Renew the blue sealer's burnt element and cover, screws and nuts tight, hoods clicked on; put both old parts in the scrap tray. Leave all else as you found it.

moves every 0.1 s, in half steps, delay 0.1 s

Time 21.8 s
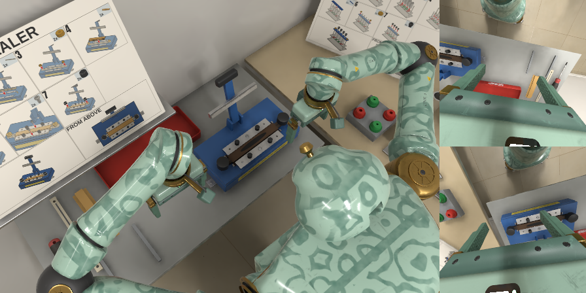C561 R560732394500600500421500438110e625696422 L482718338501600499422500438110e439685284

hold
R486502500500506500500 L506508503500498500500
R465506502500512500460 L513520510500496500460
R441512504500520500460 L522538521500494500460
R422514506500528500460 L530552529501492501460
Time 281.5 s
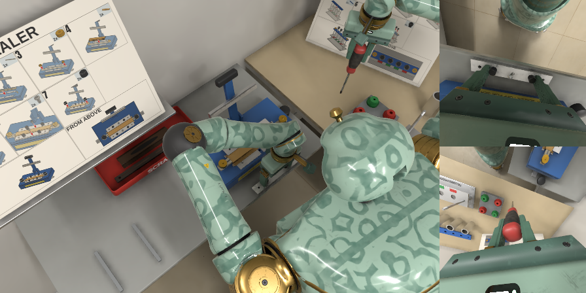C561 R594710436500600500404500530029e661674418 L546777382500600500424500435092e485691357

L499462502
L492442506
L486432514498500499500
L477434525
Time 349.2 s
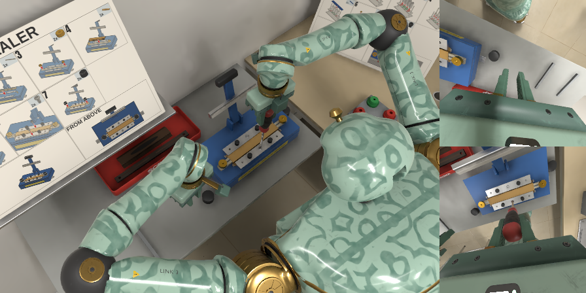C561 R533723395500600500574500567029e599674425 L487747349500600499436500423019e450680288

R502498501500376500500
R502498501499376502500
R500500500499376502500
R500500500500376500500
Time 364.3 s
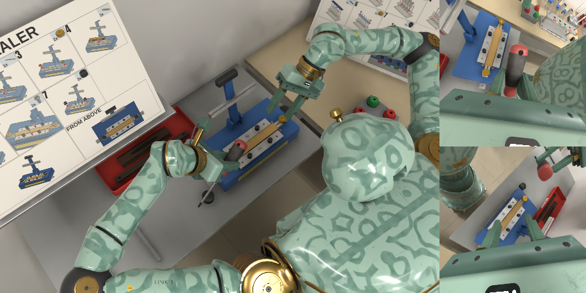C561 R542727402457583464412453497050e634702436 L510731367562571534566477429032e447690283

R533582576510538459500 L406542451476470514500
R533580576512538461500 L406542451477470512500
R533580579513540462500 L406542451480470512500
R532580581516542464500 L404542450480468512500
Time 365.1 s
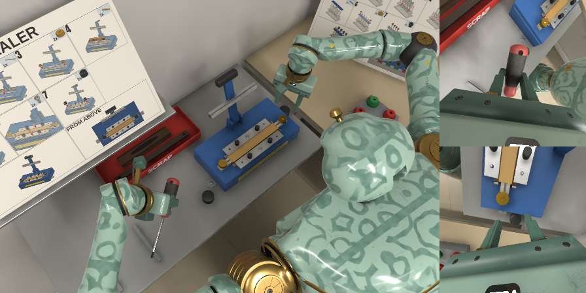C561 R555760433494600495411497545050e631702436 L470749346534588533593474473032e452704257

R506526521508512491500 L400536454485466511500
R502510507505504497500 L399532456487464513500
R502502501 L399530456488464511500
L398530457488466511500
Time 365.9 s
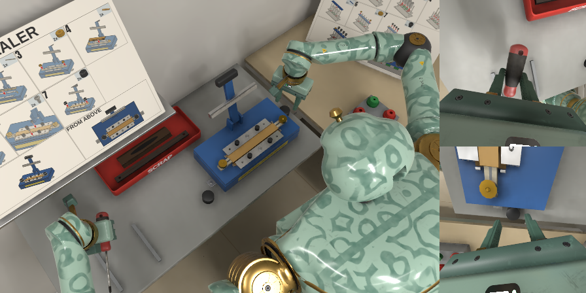C561 R556765438500600500414500552050e628703436 L428763328506596528596487524032e457710248

L395530460494460513500
L406532464494458513500
L420532468494458513500
L443532479495464512500
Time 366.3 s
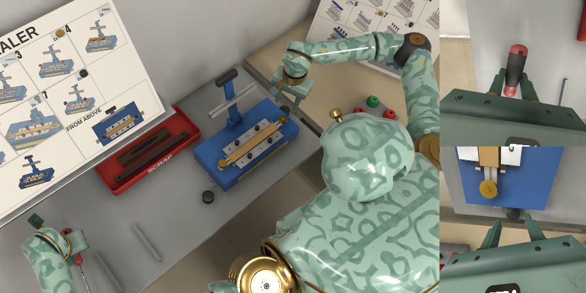C561 R556765438500600500414500552050e628703436 L408770320491597523586496551032e456710250

L466530488498474509500
L484528494498486506500
L494522498499494502500
L498514499500498500500
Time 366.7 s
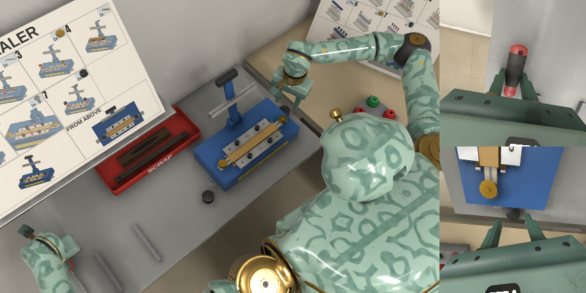C561 R556765438500600500414500552050e628703436 L402777318483597519577501564032e455709252

hold
L501500498500500500512
hold
hold
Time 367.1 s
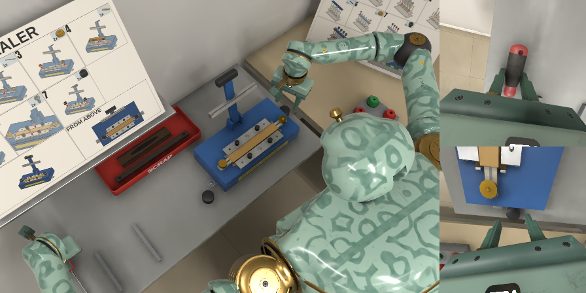C561 R556765438500600500414500552050e628703436 L401778318483597519577501564043e455709252

L500498500
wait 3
L504482495
L508464494499502502500
L512460495497512503500
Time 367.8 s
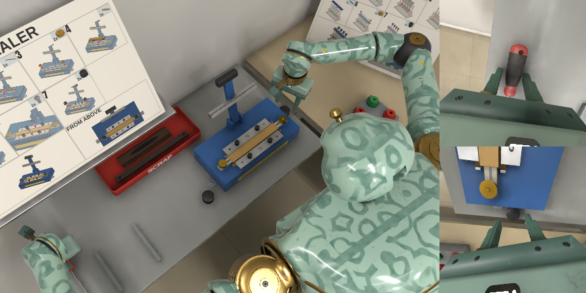C561 R556765438500600500414500552050e628703436 L401777318483597519577501564044e455709252

L517466498495526503500
R500500500 L529474506489546507500
L544480516485564509506
L562488525484574510500
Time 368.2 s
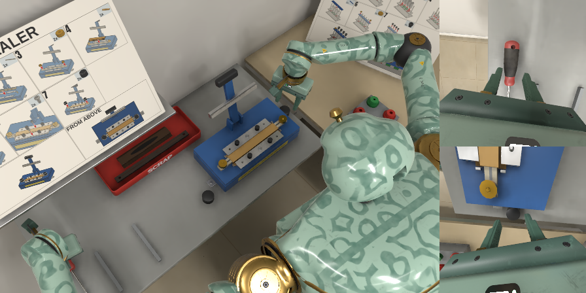C561 R556765438500600500414500552050e628703436 L405770318483597518587506549044e457710249

L576492534482578509500
L588496541482580509500
L594500546484580507500
L597502549485580506500
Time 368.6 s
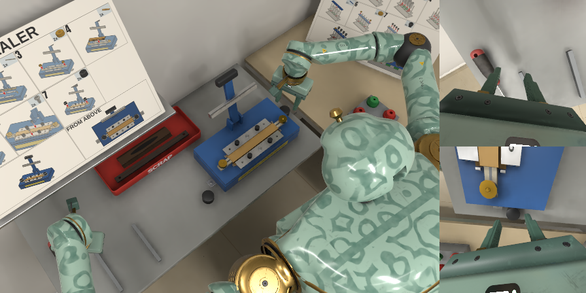C561 R556765438500600500414500552050e628703436 L420768324486598515599515494050e456709250

L597502549485580503500
L595500548485580503500e476484542
L594500546486580501500e474478551
L592500545487580503500e474474556
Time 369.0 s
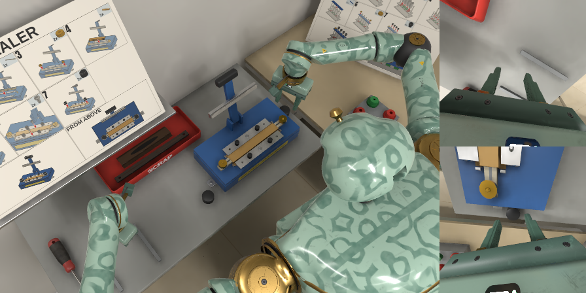C561 R556765438500600500414500552050e628703436 L440768334489599511578515439050e453707257

L591500544489580501500e476472566
L590500545489580501500
L591498544490582500500
L591498544491582498500
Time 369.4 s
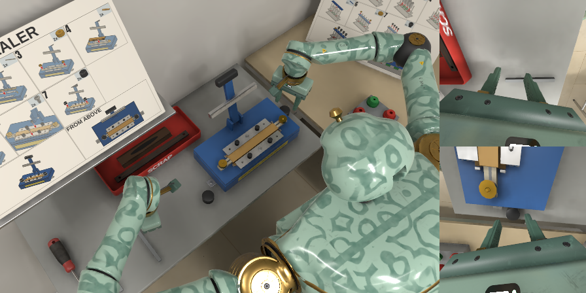C561 R556765438500600500414500552050e628703436 L459768344493599507530509405050e448701270

L591500544491582498500
L592500545491580498500
L592500545493580496500
L586498543494576495500e511474600
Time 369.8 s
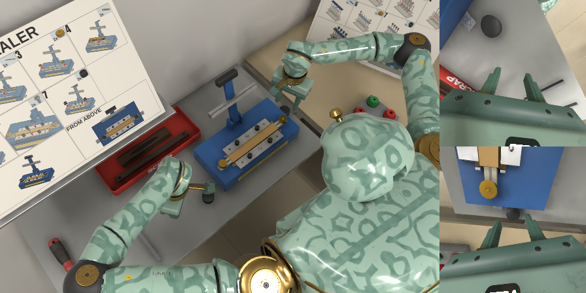C561 R556765438500600500414500552050e628703436 L478768353496600503472502404050e446696290

L578498538494568495500
L557498529497550497500
L539500519500534497500
L521500509500518497500
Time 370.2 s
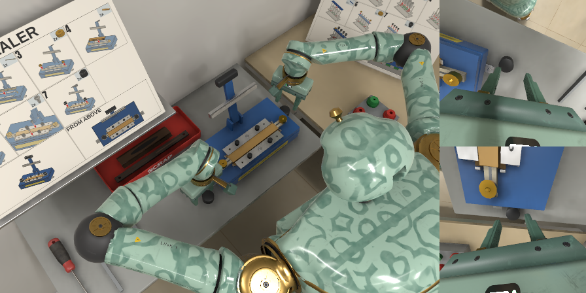C561 R556765438500600500414500552050e628703436 L493768360499600500430499428050e448691308

L512498505500508497500
hold
hold
L500500500500500500500
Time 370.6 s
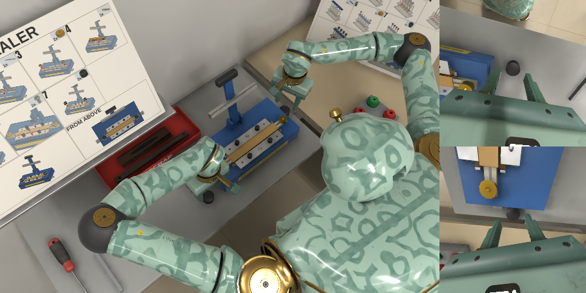C561 R556765438500600500414500552050e628703436 L496768362501600499424500435050e449691312

hold
R501502498 L500502500
R500512500500502500500 L498516499
R500524500 L497532497
R500536500 L498538499500500503500
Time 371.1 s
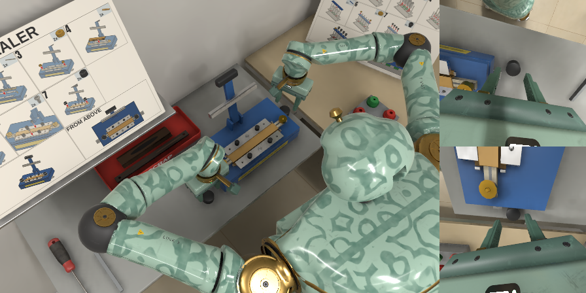C561 R556766438500600500415500552050e628704436 L496769362501600499424500435050e449692312

R500542500 L500534500
R500536500 L501522498
R501526498 L501512498
R501514498
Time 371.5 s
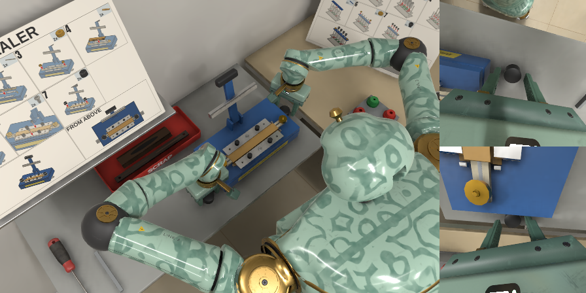C561 R556774438500600500415500552050e627708436 L496776362500600499424499435050e449696314

R501510498 L500502500
L500500500
R500500500
R500498500500502500460 L501498498500500500460
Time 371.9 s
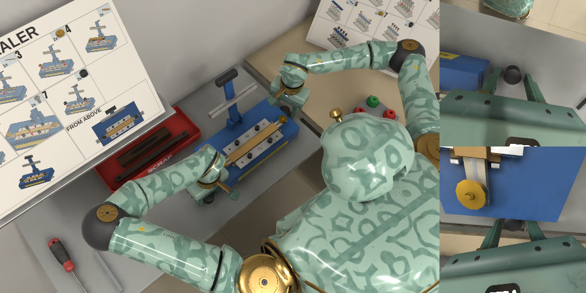C561 R556777438500600500415500552050e627709436 L496777362500600499424499435050e449696314

R500498500500502500460 L501498498500500500460
R501498498500500500466 L500498500500500500466
hold
hold
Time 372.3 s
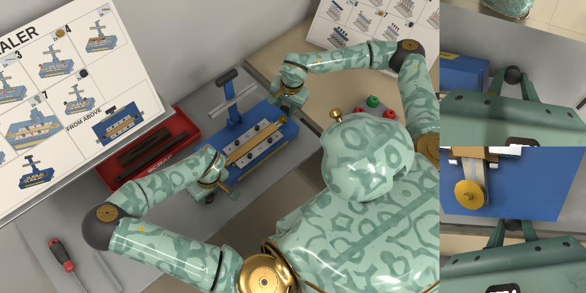C561 R556777438500600500415500553034e627709436 L496777362500600499424499435034e449696314

R500500500
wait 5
R501482498502498501500 L501478498
R503462500502494501500 L500456500
R505442497503480500500 L502432510
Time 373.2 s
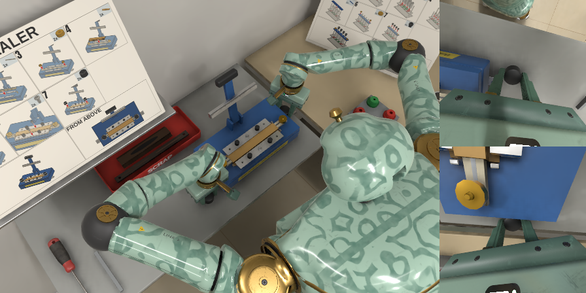C561 R556776438500600500415500552034e628709436 L496776362500600499424499435034e449695314

R508434494503464497500 L505420522
R506436484503452497500 L515422538
R500444474501448498500 L528434551
R489454460497440500500 L539454563501500498500
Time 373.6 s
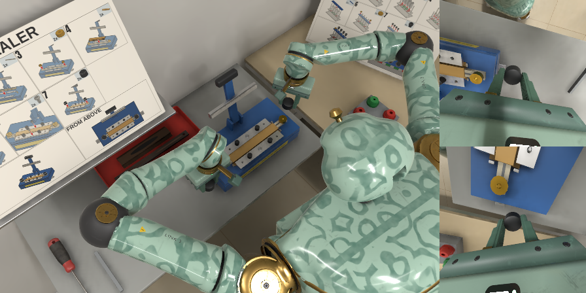C561 R557763436500600503405500532034e629701436 L497761366500600499424499435034e451687314

R479462447497434500500 L545474565
R474472440497436500500 L535492552
R477482442497444500500 L522502533500500500500
R485492459498460499500 L509502515
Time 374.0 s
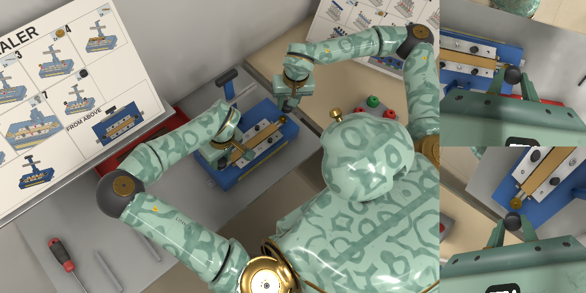C561 R553755426500600501401500487034e625695435 L505754379500600499424499435034e458684327

R493498474498476499500
R497500487498490499500 L501500498
L501500498
hold
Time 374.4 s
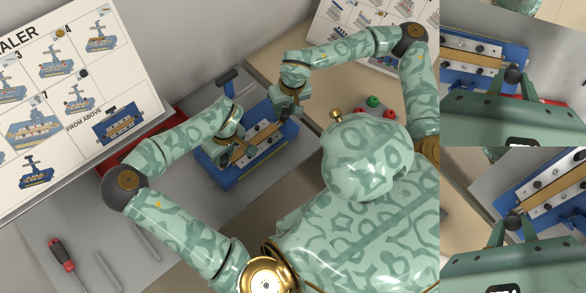C561 R551754420500600500406500467034e622693435 L506755381500600499424500435034e459684329

hold
R502512501500498500500 L500512500
R502526501 L502526501
R502532501 L503532500
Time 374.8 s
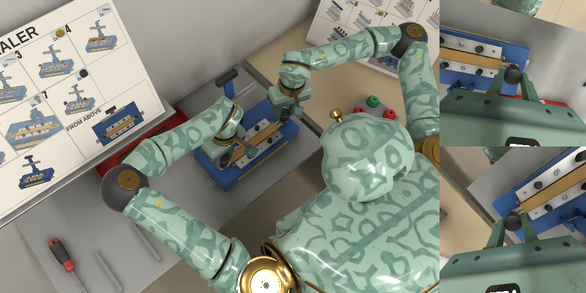C561 R551756420501600500406501466034e621694435 L506756381500600499424500435034e459684329

R500528500500500503500 L501528498
R501522498 L500522497
R501518498 L501518498
R500520500 L500518500
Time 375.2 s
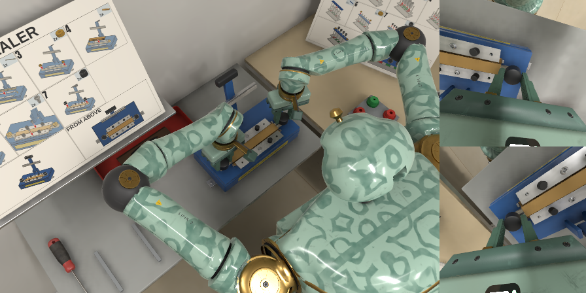C561 R551760420499600500406499466034e622697436 L506761381500600500424500435034e458687331

R500522500 L500522500
R500522500
hold
hold
R500512500 L500510500
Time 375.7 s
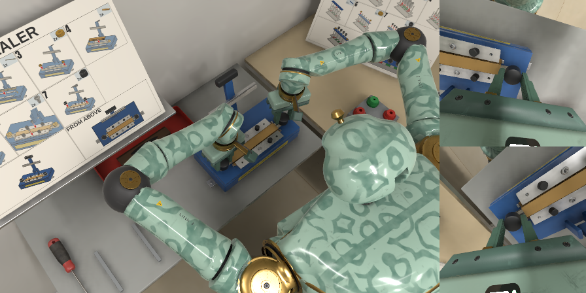C561 R551761420499600501406499466034e622697436 L506762381499600500424500435034e459688331

R500502500 L500502500
R500498500 L500498500
R500496500 L500494500
R500494500
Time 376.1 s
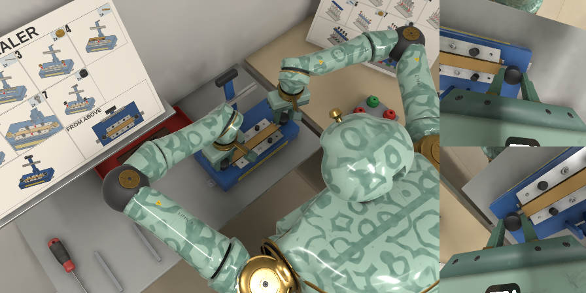C561 R551761420500600500406500466034e622697436 L506762381500600499424499435034e458688331

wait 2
R500496500 L500496500
R500498500500500500512 L500498500498500499512
R500500500
hold
L501500498
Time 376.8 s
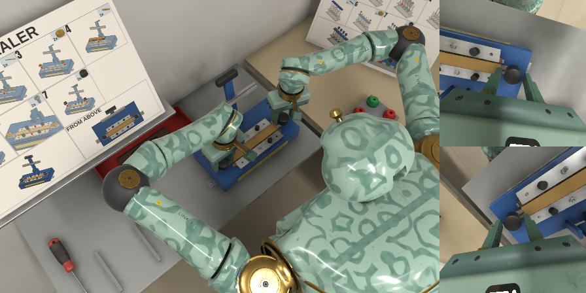C561 R551761420500600500406500466046e621697436 L506761381500600499424499435046e458688331

R501496498 L501498498
R501480498 L501482498
R504460498 L500464497
R514450496 L499454489
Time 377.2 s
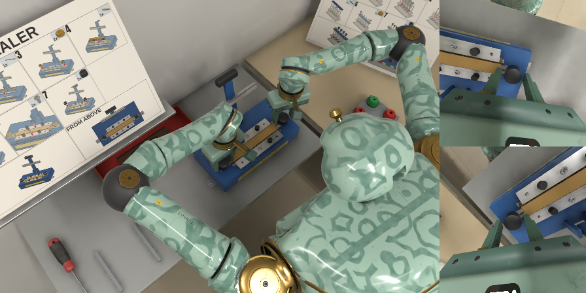C561 R551759421500600500406500466046e622696436 L506760381500600499424500435046e459687330

R526448493 L496454476
R547446487 L492456457
R566444482500500500529 L487458437500500500529
R576442480 L484454422
